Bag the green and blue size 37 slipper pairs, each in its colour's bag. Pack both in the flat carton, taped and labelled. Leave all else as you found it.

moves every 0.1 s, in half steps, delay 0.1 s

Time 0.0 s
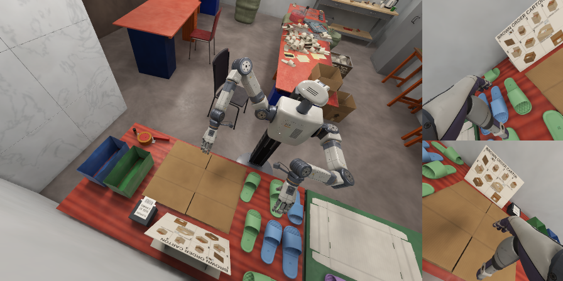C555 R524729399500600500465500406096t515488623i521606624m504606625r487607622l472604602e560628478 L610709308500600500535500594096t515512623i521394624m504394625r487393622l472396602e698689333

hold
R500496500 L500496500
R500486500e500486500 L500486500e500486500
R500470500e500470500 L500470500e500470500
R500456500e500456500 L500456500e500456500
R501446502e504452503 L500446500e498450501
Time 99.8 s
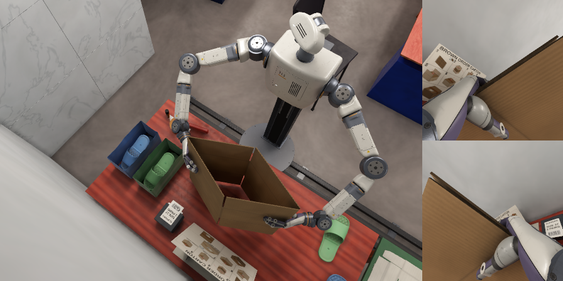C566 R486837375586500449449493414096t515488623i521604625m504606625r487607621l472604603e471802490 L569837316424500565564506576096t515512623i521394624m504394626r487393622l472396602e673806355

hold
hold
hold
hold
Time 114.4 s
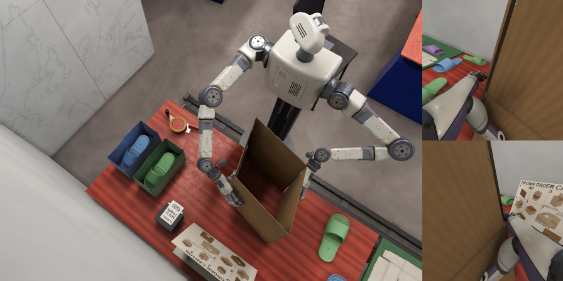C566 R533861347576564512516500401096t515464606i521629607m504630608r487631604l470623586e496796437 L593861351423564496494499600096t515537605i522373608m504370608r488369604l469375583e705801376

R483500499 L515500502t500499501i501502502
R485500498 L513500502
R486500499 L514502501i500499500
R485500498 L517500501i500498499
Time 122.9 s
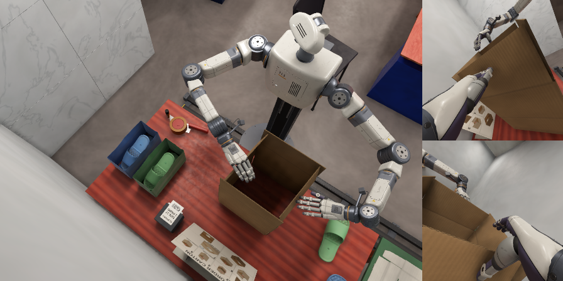C566 R536808351530582452543443430096t514485622i521605624m504606625r487607622l472605602e476794465 L611830318465593510590536475027t555396575i526359600m505350606r482355597l460376584e696803368

R548520466505500503500t505509503 L461514531498500491500m500496495
R551530461511500506500t505510503 L458520531496502490500l500501501
R551538458518500508500 L460528530496502490500m500495494
R550546457522500513500t505511503 L460532530496502490500i501498497m501496494
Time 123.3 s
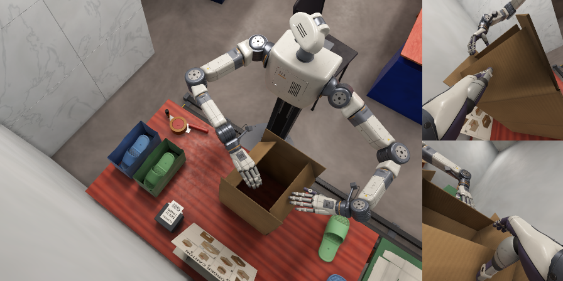C566 R544813345526587458546450426096t515485622i521605624m504606625r487607622l472605602e482792454 L605833323470595508591531474028t555396575i526359600m504348604r482355597l460377585e695803368

R545554461526502515500t505512504 L464538526498500489500m501496494
R544564465527502516500 L469542525498502489500i501497496m502497494
R536570468529502518500e556484433 L473546521495502488500i501497496m502497494
R530574471533500519500e561488436 L479550516495502488500i501497495m502497494
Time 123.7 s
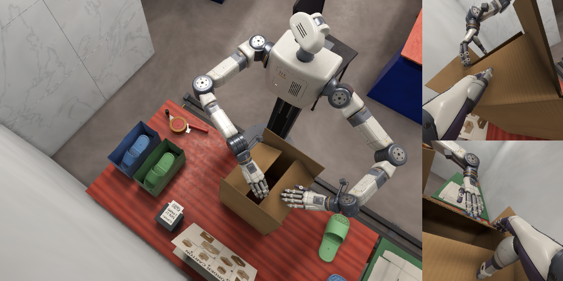C566 R552826338514596478551474418096t516489623i521605624m504606625r487607622l472605602e491789441 L599842328476597506593525474029t555396575i526358599m504347602r482355597l460377585e694806367

R523574477534500521500e564492439 L484550512496502490500m502497494
R518572481534500521500e565496446 L489548509499502490500i502497495m502501499
R511560488526500517500 L494542505498502491500i502497495m502499495
R506536492t502507502 Li502497495m502501498
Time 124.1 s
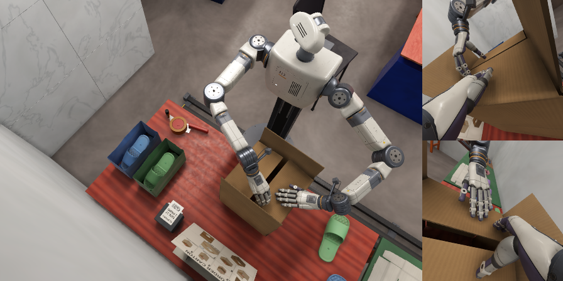C566 R554837336502600497553496415096t517489624i521605624m504606625r487607622l472605602e504787431 L597849329480598506594521473030t555396575i527357598m504345601r482355597l460377585e692809367

R500516497504500502500 Li500497496m502499496
R500510500m500501500 Li500499498
Rt500506501 Li500499497m499499500
Rt499504501 L500502497i500499498
